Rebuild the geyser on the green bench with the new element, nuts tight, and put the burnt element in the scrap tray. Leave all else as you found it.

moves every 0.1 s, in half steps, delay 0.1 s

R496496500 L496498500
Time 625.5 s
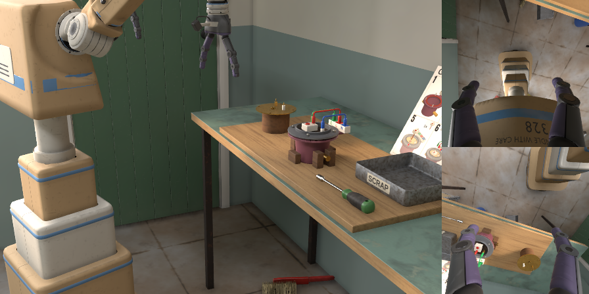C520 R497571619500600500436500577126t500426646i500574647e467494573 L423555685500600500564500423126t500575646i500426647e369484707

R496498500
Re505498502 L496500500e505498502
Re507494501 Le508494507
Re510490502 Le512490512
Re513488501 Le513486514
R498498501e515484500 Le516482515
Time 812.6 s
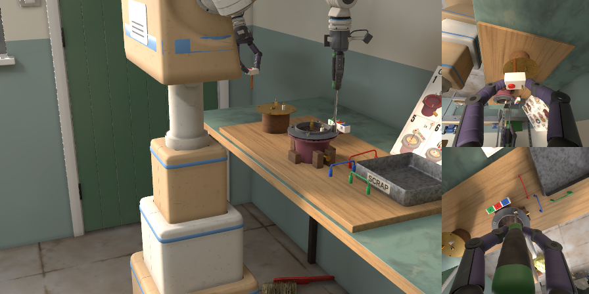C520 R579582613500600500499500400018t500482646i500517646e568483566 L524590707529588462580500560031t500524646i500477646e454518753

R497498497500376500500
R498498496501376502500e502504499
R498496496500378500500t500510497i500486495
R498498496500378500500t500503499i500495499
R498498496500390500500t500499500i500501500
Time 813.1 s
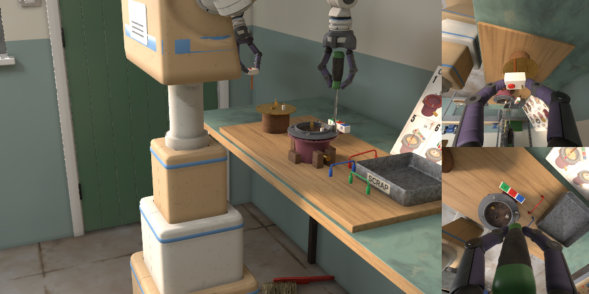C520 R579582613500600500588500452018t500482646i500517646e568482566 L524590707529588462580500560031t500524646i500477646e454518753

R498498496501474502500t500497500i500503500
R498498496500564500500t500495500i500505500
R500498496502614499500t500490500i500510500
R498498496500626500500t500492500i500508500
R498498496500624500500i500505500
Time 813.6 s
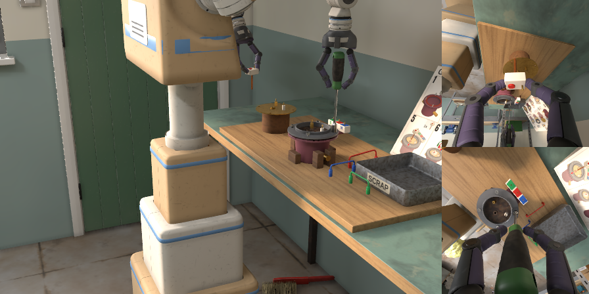C520 R579582613500600500589500454030t500476646i500523647e568483566 L524590707529588462580500560031t500524646i500477646e454518753

R497498499500624500500t500499500
R499498498499626498500
R499498498499626498500
R498498496500626500500
R498498496502624499500
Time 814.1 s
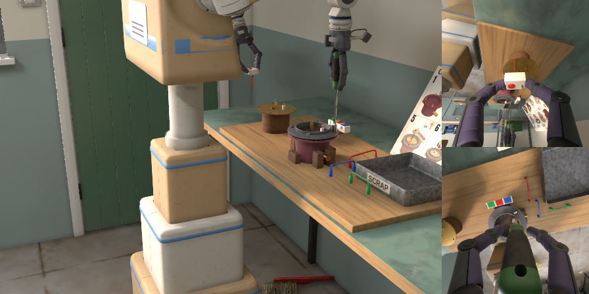C520 R579582613500600500499500400040t500471646i500528647e571489564 L524590707529588462580500560031t500524646i500477646e454518753

R498498496502622499500e506516499
R497498497500624500500e502506504
R497496497500626500500e500502504
R499498498500624500500e500504504
R499498498500622500500e500502504
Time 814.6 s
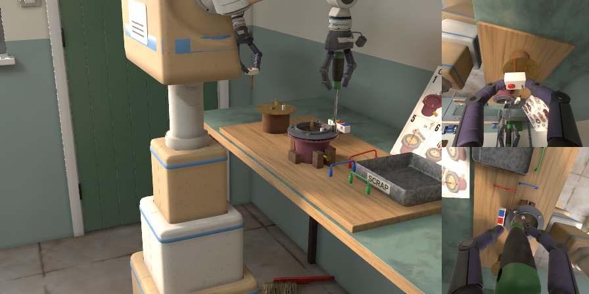C520 R579582613500600500410500456040t500471646i500528647e573492563 L524590707529588462580500560031t500524646i500477646e454518753

R498498496500626500500
R498498496502624499500e499498503
R498498496500624500500
R498498496500622500500e496494506
R497498497500622500500
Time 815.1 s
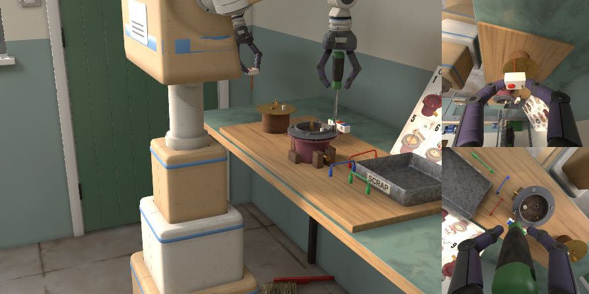C520 R579582613500600500420500560040t500471646i500528647e573492563 L524590707529588462580500560031t500524646i500477646e454518753

R498498496502624499500e499498503
R498498496502624499500e501500502
R498498496502624499500e499498503
R498498496500624500500t500505500i500495500e499500503
R498496496501622502500
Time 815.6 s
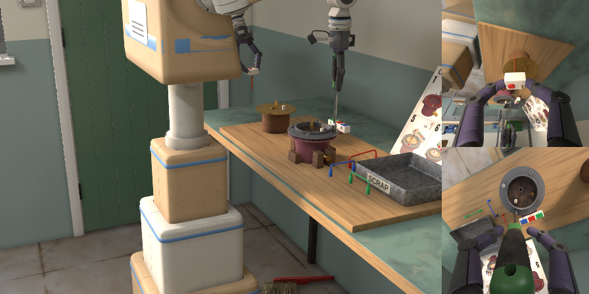C520 R579582613501600500516500599040t500471646i500528647e573492563 L524590707529588462580500560031t500524646i500477646e454518753

R499496498502616499500t500505500i500495500
R499498498502578499500t500505500i500495500
Rt500505500i500495500
R498498496t500505500i500495500
R498498496500500500500t500502500i500495500
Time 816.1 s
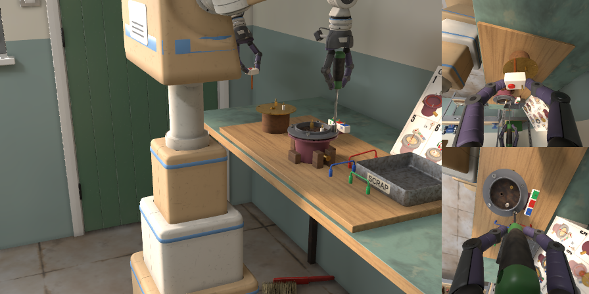C520 R579582613500600500580500559025t500479646i500521647e573494563 L524590707529588462580500560031t500524646i500477646e454518753

R498498496500492500500t500504499i500493498
R497498497500452500500t500508497i500488495e496490506
R497498497500406500500t500509497i500487495
R498498496500380500500t500509497i500488496
R498498496500376500500t500508498i500490497e491478509
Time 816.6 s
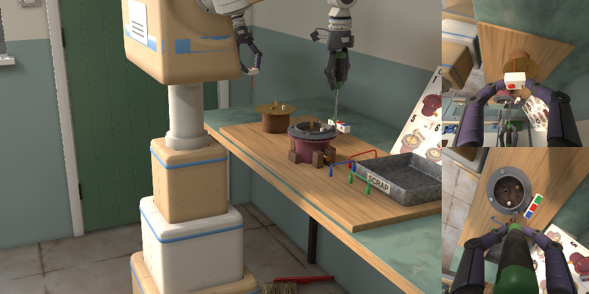C520 R579582613500600500557500582021t500480646i500518646e573492563 L524590707529588462580500560031t500524646i500477646e454518753

R497496499500374500500t500507498i500491497
R497498497500376500500
R498498496500376500500t500506498i500491497
R498498496500374500500i500492497e489480509
R497498497500378500500
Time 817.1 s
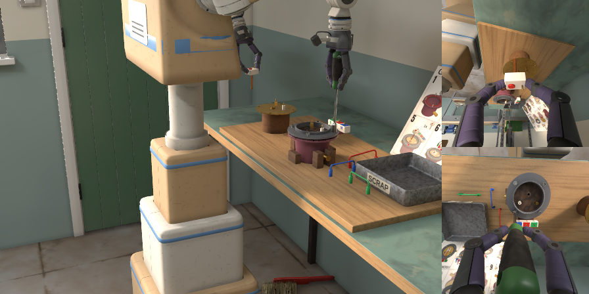C520 R579582613500600500453500588021t500481646i500519647e571487564 L524590707529588462580500560031t500524646i500477646e454518753

R497498497500376500500
R498498496500376500500
R498498495500376500500i500492498
R498498495500376500500e498498505
R498496496500378500500e502504504
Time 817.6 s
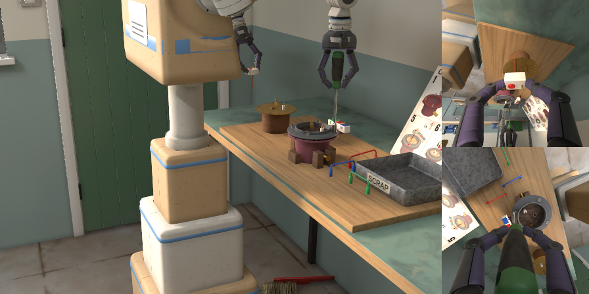C520 R579582613500600500400500498021t500481646i500519646e568483566 L524590707529588462580500560031t500524646i500477646e454518753

R501498497500376500500
R500498496500374500500e500502504
R498498496500376500500e503504501
R498498496500376500500
R498498496500374500500e503506501
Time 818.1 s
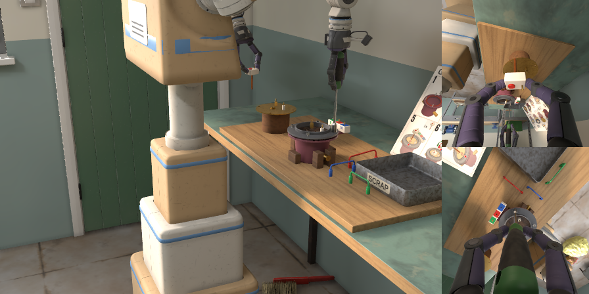C520 R579582613500600499455499411021t500481646i500519647e568483566 L524590707529588462580500560031t500524646i500477646e454518753

R498498496500374500500
R500498496500376500500e502506499
R499498498500374500500
R499498498501374502500e503504501
R499496498500378500500t500504498i500494498
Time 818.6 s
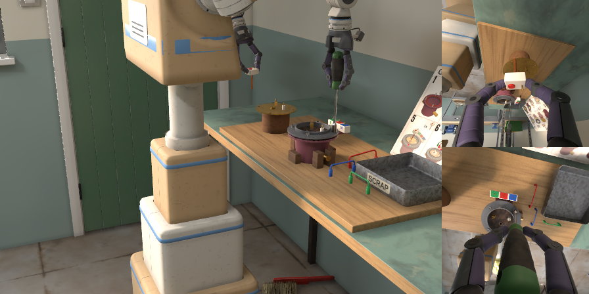C520 R579582613500600499560499420021t500481646i500519647e568483567 L524590707529588462580500560031t500524646i500477646e454518753

R498498496500378500500t500501500i500498500
R498498496500390500500t500499500i500501500
R498498496501472502500t500497500i500503500
R498498496502562499500t500495500i500505500
R499498498502614499500t500491500i500509500
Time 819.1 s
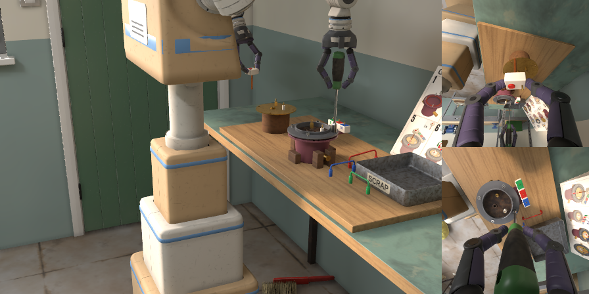C520 R579582613500600499600500491025t500479646i500521647e567481567 L524590707529588462580500560031t500524646i500477646e454518753

R498498496500624500500t500494500i500506500
R498498496500626500500
R497498497500626500500
R497498497502624499500
R499498498502626499500
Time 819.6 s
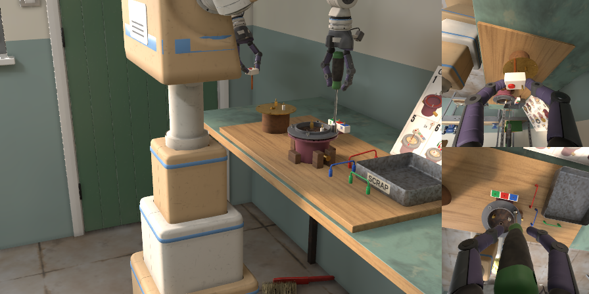C520 R579582613500600500542500409039t500472646i500528647e570486565 L524590707529588462580500560031t500524646i500477646e454518753

R497498497500624500500
R499498498500622500500
R497498499500622500500e505516502
R497498497500626500500e502508504
R498498496500624500500e499500503
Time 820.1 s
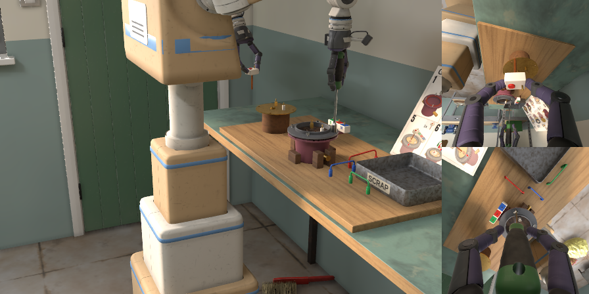C520 R579582613500600500438500422039t500472646i500528647e573492563 L524590707529588462580500560031t500524646i500477646e454518753

R498498496500624500500
R499496498500622500500e500502504
R498498496500624500500e500502504
R498498496500626500500e496492506
R498498496500624500500
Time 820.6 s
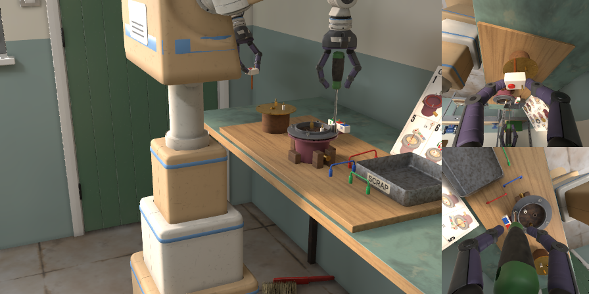C520 R579582613500600500402500520039t500472646i500528647e573492563 L524590707529588462580500560031t500524646i500477646e454518753

R499496498502626499500e499498503
R498498496502626499500
R497498497500624500500e498498505
R497498497500626500500e498498505
R498498496500626500500e498498505
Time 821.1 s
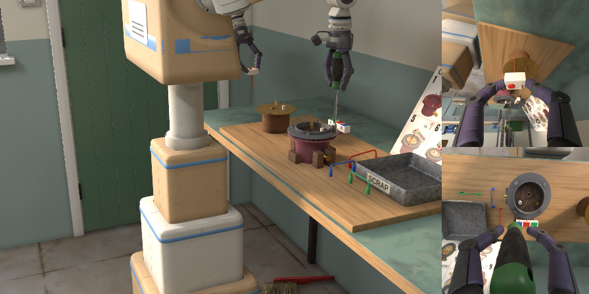C520 R579582613500600500472500596039t500472646i500528647e573492563 L524590707529588462580500560031t500524646i500477646e454518753

R498498496502626499500e501502502
R498498496502622499500
R498498496500616500500t500505500i500494500
R498498496501576502500
Rt500505500i500494500
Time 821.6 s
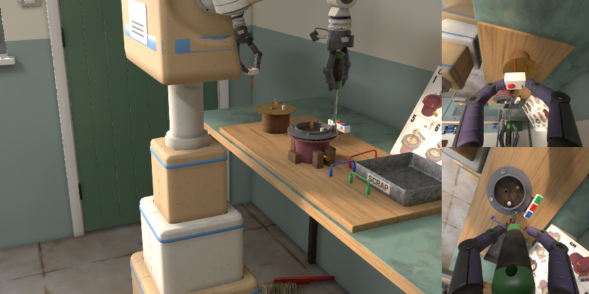C520 R579582613500600500572500569037t500473646i500527647e573493563 L524590707529588462580500560031t500524646i500477646e454518753

Rt500505500i500494500
Rt500505500i500494500
Rt500505500i500494500
Rt500503499i500496498
Rt500505498i500491497
hold
R498506496t500507498i500490497
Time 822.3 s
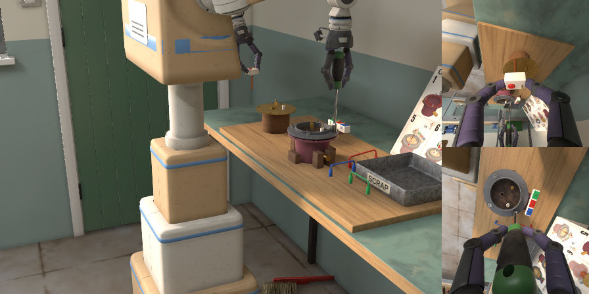C520 R579582613500600500580500560023t500479646i500520647e573494562 L524590707529588462580500560031t500524646i500477646e454518753

R498512496
R498510496
R498508496
hold
hold
R498502496499454498500t500512496i500483494e495490509
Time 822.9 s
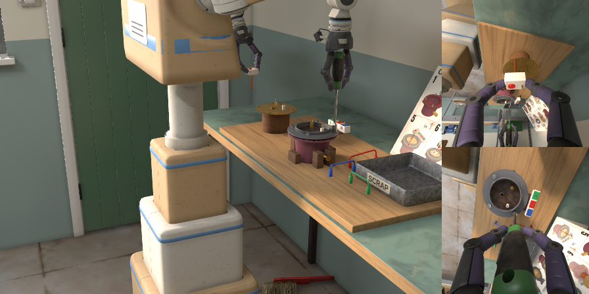C520 R579583613500600500580500560023t500480646i500519647e574495563 L524590707529588462580500560031t500524646i500477646e454518753

R498498496499408498500t500521491i500471486
R498498496500384500500t500527487i500463480
R500498496500380500500e491478509
R500498496499380498500
R498498496499382498500
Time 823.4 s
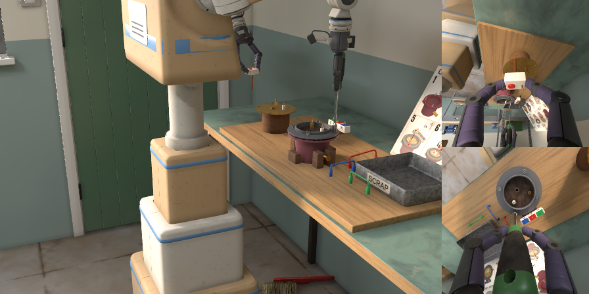C520 R579583613499600500511500599020t500481646i500518646e572491563 L524590707529588462580500560031t500524646i500477646e454518753

R498498496500382500500
R499500498502382499500e491482509
R499498498502382499500
R499498498501382497500
R499498498502384499500
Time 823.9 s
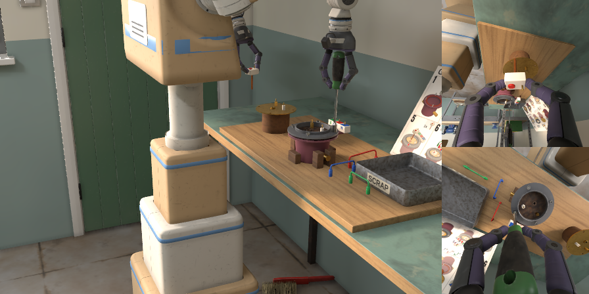C520 R579583613499600500419500559020t500481646i500518646e570486565 L524590707529588462580500560031t500524646i500477646e454518753

R498500496502382499500
R499498498502382499500
R499498498502380499500e501502502
R499498498502380499500
R499500498502380499500e505508498
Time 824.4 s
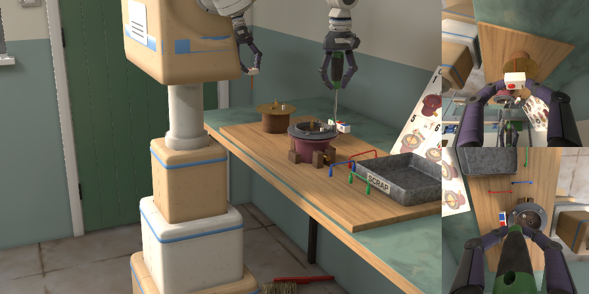C520 R579583613499600499409499459020t500481645i500518646e568483567 L524590707529588462580500560031t500524646i500477646e454518753

R497500497502384499500
R498498496502382499500e504506498
R498498496502382499500
R499500498500382500500e504508498
R497498497500380500500
